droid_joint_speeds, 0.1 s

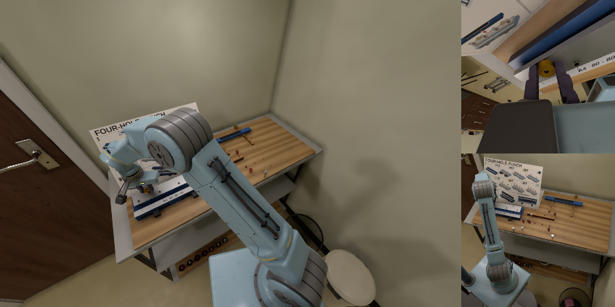R joints -45 41 6 87 -21 61 38, 438 434 83, -1 0 -100, -4 -100 0, 25. Torso joints 472. Head -12 45. Camera 19 168 643, 69 -14 -71, -20 -98 0

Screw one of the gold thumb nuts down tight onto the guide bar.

[-0.31, 0.02, -0.57, -0.05, 0.47, 0.03, 1.78, 1.00, 0.000, 0.00, 0.00]
